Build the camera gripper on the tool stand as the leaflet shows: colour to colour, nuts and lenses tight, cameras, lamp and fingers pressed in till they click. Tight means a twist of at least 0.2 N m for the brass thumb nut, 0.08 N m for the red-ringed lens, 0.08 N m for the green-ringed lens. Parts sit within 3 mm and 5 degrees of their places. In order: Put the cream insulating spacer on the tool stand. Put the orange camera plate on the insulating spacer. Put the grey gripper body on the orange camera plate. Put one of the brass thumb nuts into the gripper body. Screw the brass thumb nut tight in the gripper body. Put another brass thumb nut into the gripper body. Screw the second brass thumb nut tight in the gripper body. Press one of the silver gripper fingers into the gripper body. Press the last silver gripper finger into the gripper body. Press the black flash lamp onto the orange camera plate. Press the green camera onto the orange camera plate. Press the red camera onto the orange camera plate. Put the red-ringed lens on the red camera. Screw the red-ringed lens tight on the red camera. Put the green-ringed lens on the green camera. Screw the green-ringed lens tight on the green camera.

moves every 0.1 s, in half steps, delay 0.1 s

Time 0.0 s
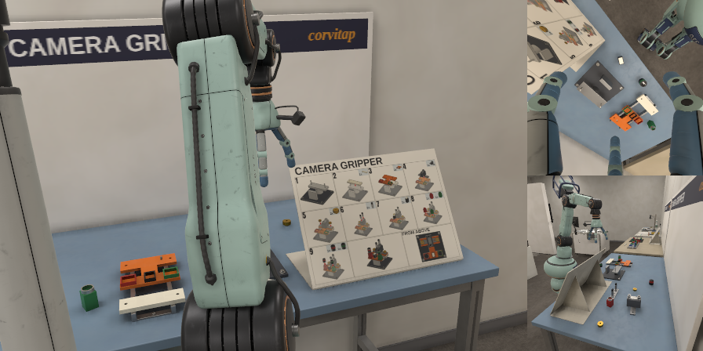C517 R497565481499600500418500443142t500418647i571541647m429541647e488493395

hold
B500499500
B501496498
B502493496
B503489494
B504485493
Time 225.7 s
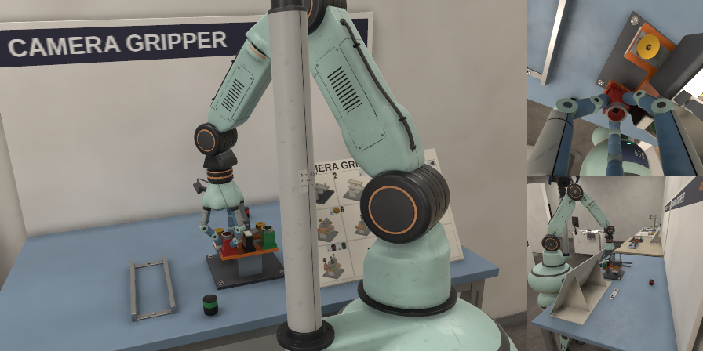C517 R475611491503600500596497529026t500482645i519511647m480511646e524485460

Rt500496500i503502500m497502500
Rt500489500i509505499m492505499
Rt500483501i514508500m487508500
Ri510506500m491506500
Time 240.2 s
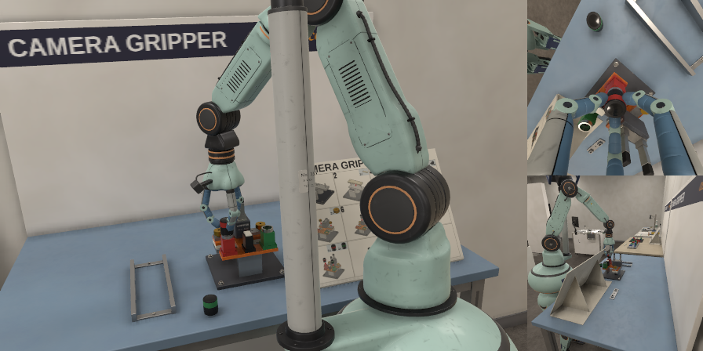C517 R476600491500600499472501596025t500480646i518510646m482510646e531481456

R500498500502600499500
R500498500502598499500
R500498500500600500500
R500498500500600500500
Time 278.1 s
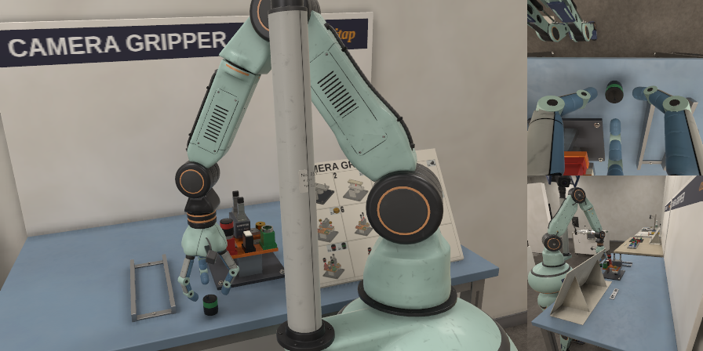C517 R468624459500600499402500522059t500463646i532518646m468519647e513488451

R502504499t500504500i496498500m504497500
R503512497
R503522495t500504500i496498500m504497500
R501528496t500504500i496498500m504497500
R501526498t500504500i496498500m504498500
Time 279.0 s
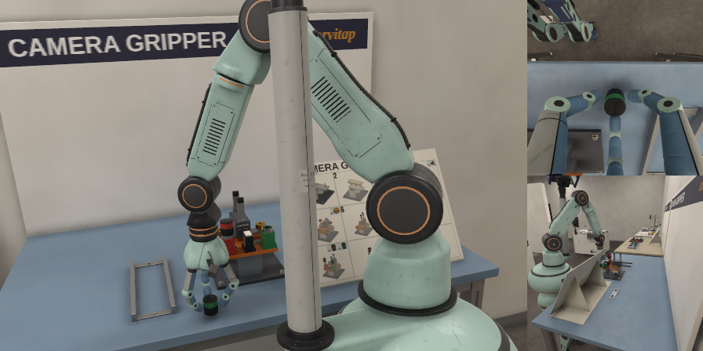C517 R468632458500600499402500522040t500472646i524514646m476514647e507492452

Rt500504500i496498500m504497500
Rt500504500i496498500m504497500
Rt500504500i496498500m505498500
Rt500504500i496498500m505498500
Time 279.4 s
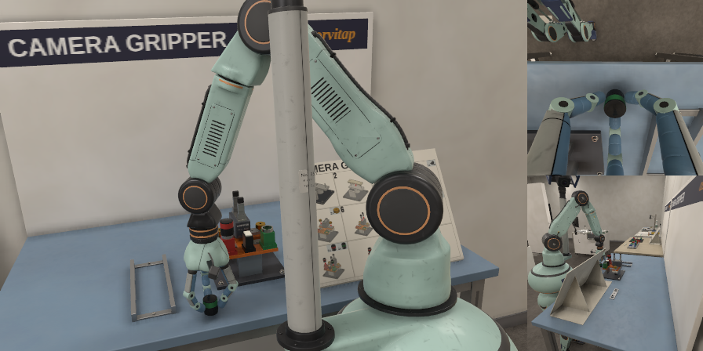C517 R468632458500600499402500522030t500477646i520512646m480511647e507492452

Rt500504500i499499500m501500500
Rt500505498i493496497m508496496
Rt500510495i485491492m515491491
Rt500515492i479488488m521487487
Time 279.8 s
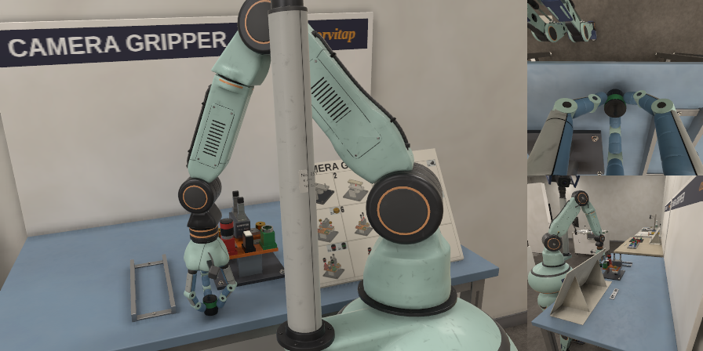C517 R468632458500600499402500522027t500479647i519511647m482511647e507492452

Rm520488489
R500496500i481489489
R500492500
R500486500
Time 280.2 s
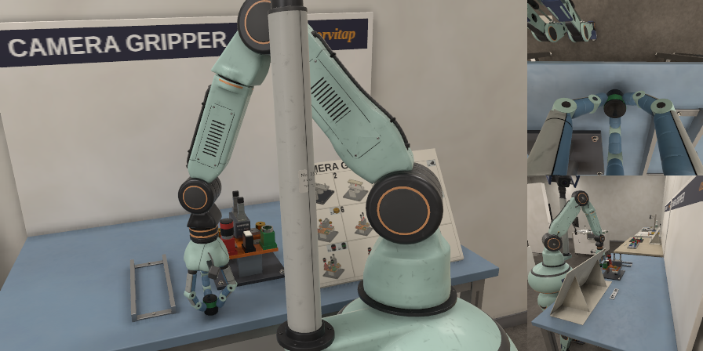C517 R468631458500600499402500522025t500479646i518510646m483510646e508491452

R500480500
R500476500
R500474500
R500478500
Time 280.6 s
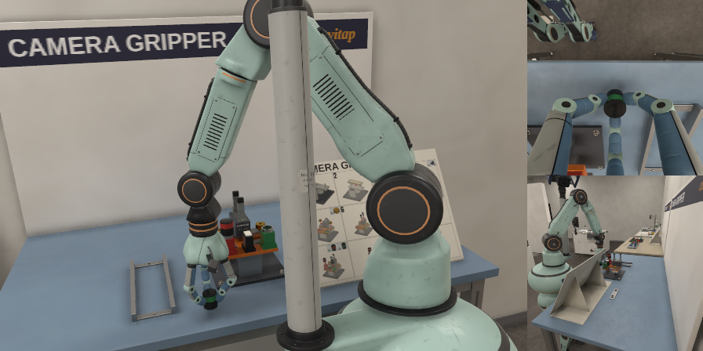C517 R468627458500600499402500522025t500479646i518510646m483510646e512489451

R500486500
hold
hold
hold
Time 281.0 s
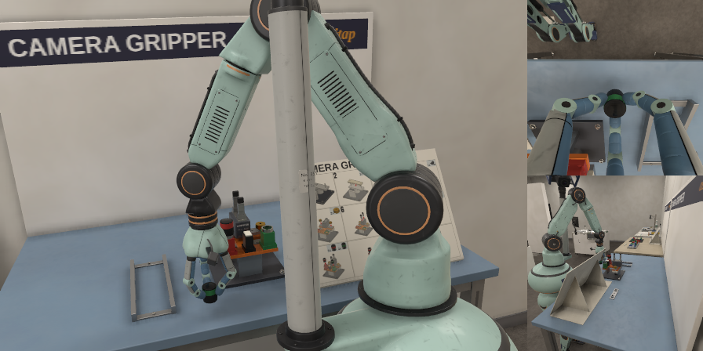C517 R468624458500600499402500522025t500479646i518510646m483510646e513488450

R501492502
R503482505500496500500
R509470512500492500500
R516460521500488500500
R523444531500482500500
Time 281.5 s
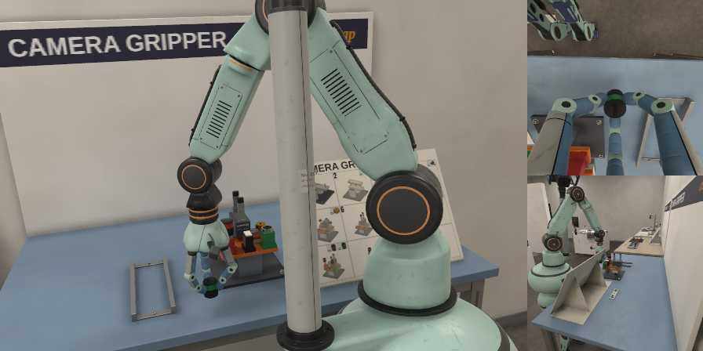C517 R470619460500600499402500518025t500479646i518510646m483510646e519484450

R529430538499476498500
R535420544499472498500
R538416548500470500500
R538420550500470500500
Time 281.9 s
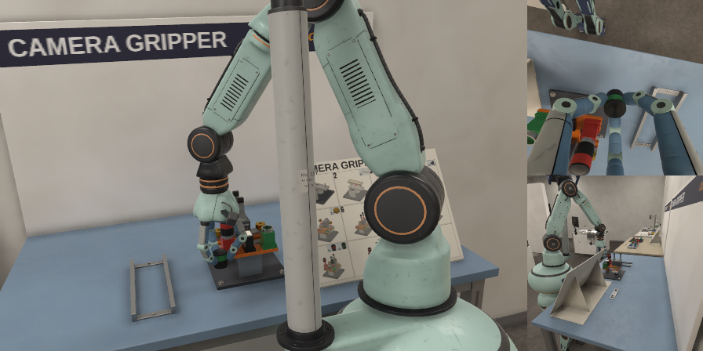C517 R476604469500600499400500499025t500479646i518510646m483510646e534477448

R541430553501468498500m518488489
R544456556501466498500
R545480558499464498500
R545498560499464498500
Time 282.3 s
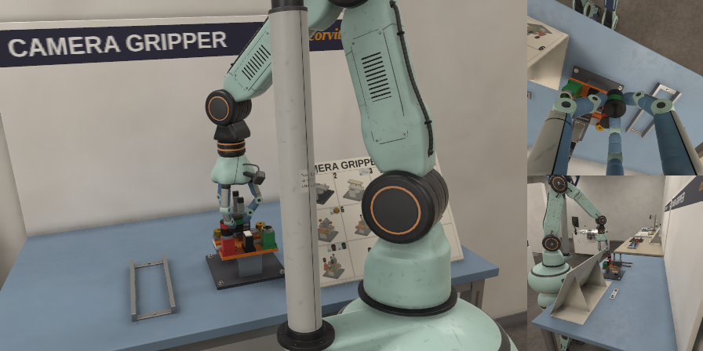C517 R485591481500600499403499474025t500479646i518510646m483510646e544475446

R545510560499464498500
R544518556499466498500
R539518552501468498500
R532518541502474499500
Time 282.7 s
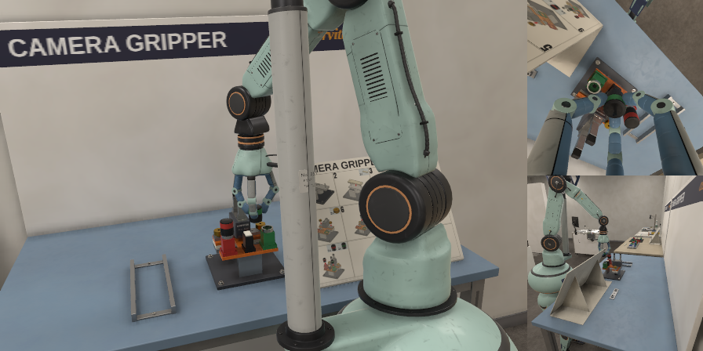C517 R495594493501600498414499450025t500479646i518510646m483509646e544476450

R522520529502482499500
R512518515501490498500
R506514507
R501508502500500500500
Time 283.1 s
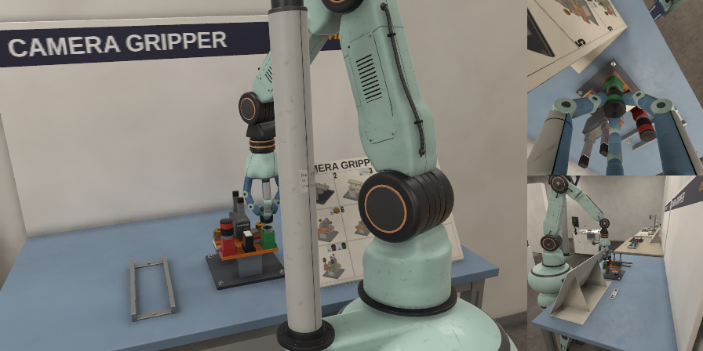C517 R499597499501600499420500439025t500479646i518510646m483509646e543477453

hold
hold
R499502498502500501500
R499506498
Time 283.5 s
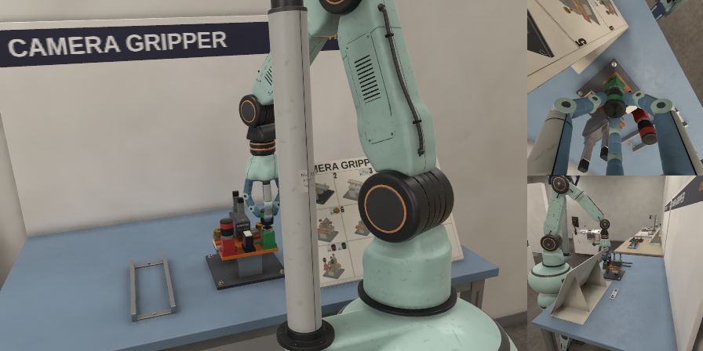C517 R499598499501600499420500440025t500479646i518510646m483509646e543477453

R500510500
R500510500
R500506500
R500504500
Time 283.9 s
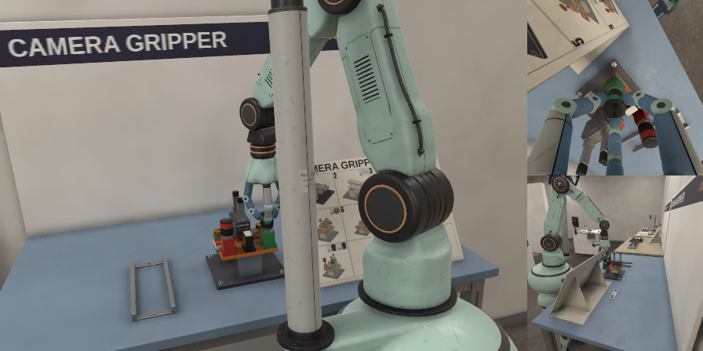C517 R499600499501600499420500440025t500479646i518510646m483509646e542477454

hold
hold
R500500500501510502500
R500500500501518502500
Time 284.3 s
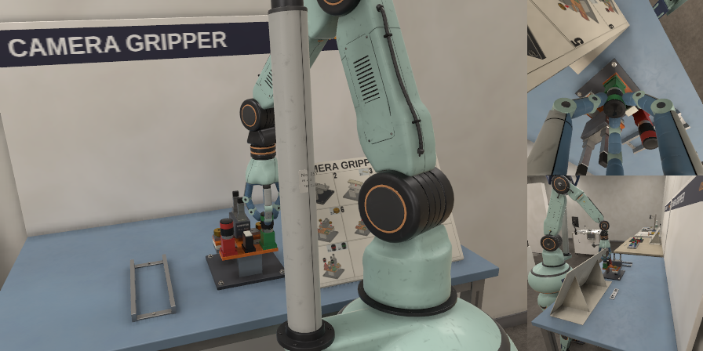C517 R499600499500600500420500440025t500479646i518510646m483509646e542477454

R500498500500522500500
R502498501500528500500t500513495i484492492m515490492
R502498501500556500500t500513494i483491491m516490491
R500498500500586500500t500515493i481489489m518488489
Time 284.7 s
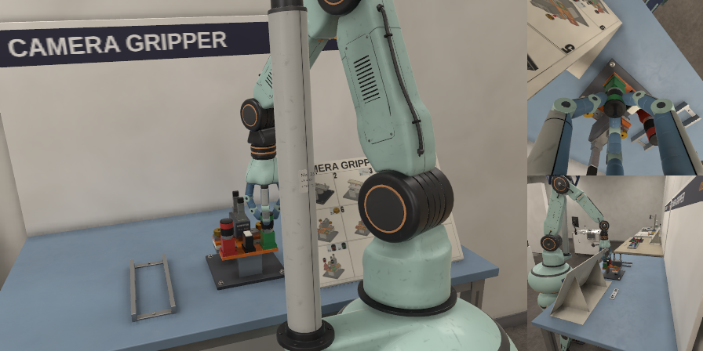C517 R499600499500600500409500459025t500479646i518511646m482510646e542477454

R500498500500598500500
R500498500500602500500
R500498500500602500500
R500498500500602500500
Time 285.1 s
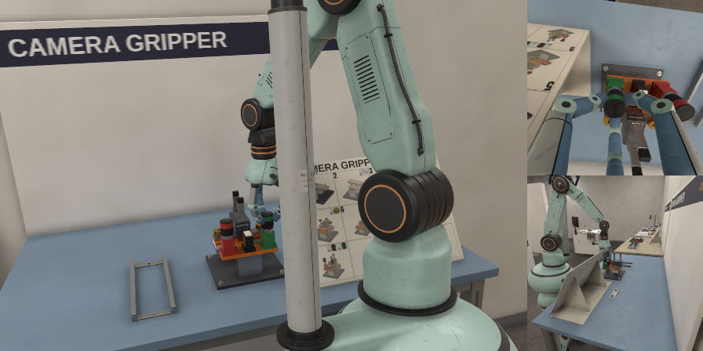C517 R499600499500600499405500531025t500479646i517510646m482510646e542477454

R500498500500602500500
R500498500500602500500
R500498500502602499500
R500498500501602498500
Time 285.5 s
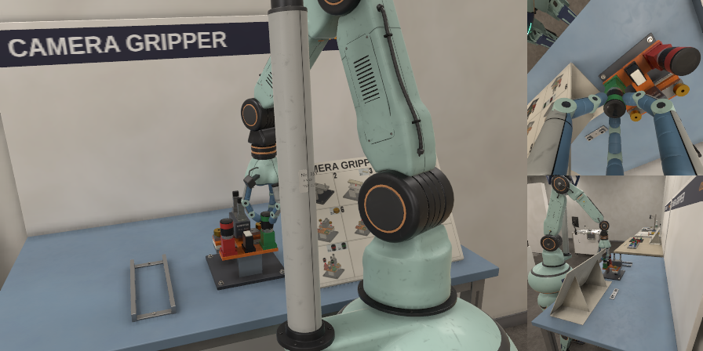C517 R499600499500600499454501589025t500479646i517510646m482509646e542477454

R500498500500602500500
R500498500500604500500
R500498500500602500500
R499498498500600500500
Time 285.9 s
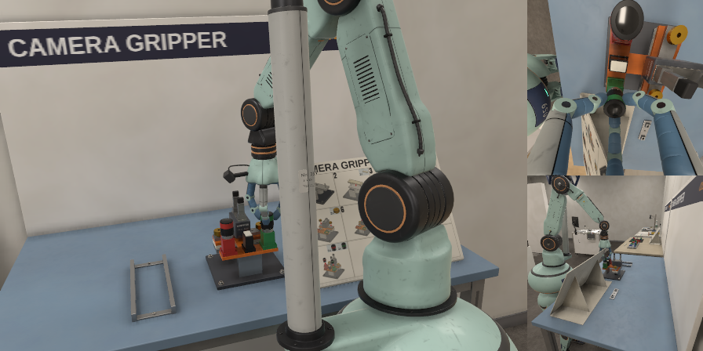C517 R500600499500600499529501596025t500479646i517510646m482509646e542477454

R499498498502602499500
R500498500502602499500
R500498500500602500500
R500498500500604500500
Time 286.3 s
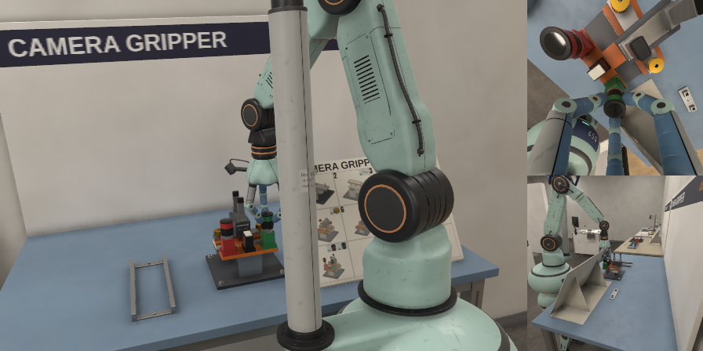C517 R500600499500600499587501549025t500479646i517510646m482509646e542477454

R500498500499602498500
R498496501499602498500
R498496501502602499500
R500498500502596499500
